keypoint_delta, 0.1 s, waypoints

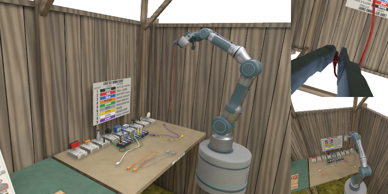R 224 -18 1708, -73 26 63, -65 1 -76, 10. Base. Camera 1619, 1 23 97, 100 -5 0

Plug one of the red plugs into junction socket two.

R500499501497500496503500502 B500499500
